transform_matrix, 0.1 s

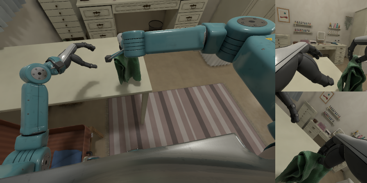R 572 -25 1028, 31 2 -95, 95 8 31, 3, tips 5 40 122, 20 54 124, 5 61 127. L 562 118 1032, 22 -78 -59, -95 -4 -31, 78, tips 15 0 125, 21 -93 126, 4 -93 126. Base. Head -10 58. Camera 122 -12 1392, 52 -9 -85, -17 -99 0
right matrix: -0.080 0.947 0.311 0.572 0.997 0.077 0.023 -0.025 -0.002 0.312 -0.950 1.028; gripper: 0.003; thumb: 0.005 0.040 0.122; index: 0.020 0.054 0.124; middle: 0.005 0.061 0.127
left matrix: -0.217 -0.950 0.225 0.562 -0.629 -0.040 -0.776 0.118 0.746 -0.310 -0.589 1.032; gripper: 0.078; thumb: 0.015 0.000 0.125; index: 0.021 -0.093 0.126; middle: 0.004 -0.093 0.126
base: 0.000 0.000 0.000
head: -0.173 1.012

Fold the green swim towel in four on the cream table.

right matrix: -0.081 0.947 0.311 0.572 0.997 0.077 0.023 -0.025 -0.002 0.312 -0.950 1.028; gripper: 0.000; thumb: 0.020 0.073 0.104; index: 0.020 0.032 0.113; middle: 0.005 0.044 0.118
left matrix: -0.217 -0.950 0.224 0.561 -0.630 -0.039 -0.776 0.118 0.746 -0.310 -0.590 1.032; middle: 0.004 -0.094 0.126
head: -0.173 1.011
